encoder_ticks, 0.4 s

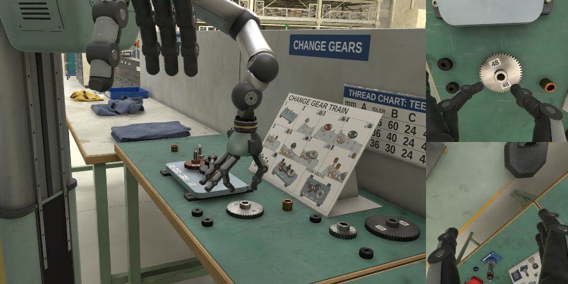R joints -5 122 11 129 -72 27 48, 375 -397 422, 0 0 -100, 0 100 0, 126, tips 0 -75 145, 23 74 147, 0 74 147, -23 74 147. L joints 61 52 -99 117 -69 -30 5, 348 232 76, -1 0 -100, 83 56 0, 43, tips 0 31 145, 23 -102 129, 0 -30 146, -23 -102 130. Torso joints 937. Base. Camera 553 -763 450, -27 93 -25, 96 28 2
1991,3439,2173,3519,1233,2359,2598,126,0,-75,145,23,74,147,0,74,147,-23,74,147,2739,2640,925,3383,1266,1706,2105,43,0,31,145,23,-102,129,0,-30,146,-23,-102,130,937,0,0,2048

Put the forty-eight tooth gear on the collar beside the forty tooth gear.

1991,3439,2173,3518,1233,2360,2598,126,0,-75,145,23,74,147,0,74,147,-23,74,147,2737,2627,927,3371,1267,1705,2106,44,0,31,145,23,-102,130,0,-30,146,-23,-103,129,937,0,0,2048
